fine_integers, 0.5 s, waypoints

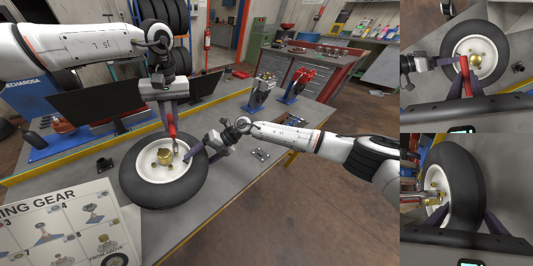R 497 18 877, -9 70 -71, 9 -71 -70, 94. L 512 100 1062, 0 2 -100, -26 97 2, 21. Base. Head 0 43. Camera 153 0 1366, 73 0 -68, 0 -100 0
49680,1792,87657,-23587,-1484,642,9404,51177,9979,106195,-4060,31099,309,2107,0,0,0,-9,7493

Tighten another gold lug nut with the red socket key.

49676,1791,87655,-23584,-1491,627,8410,51191,10074,104728,-4056,31097,310,0,0,-5,-1,-12,7484
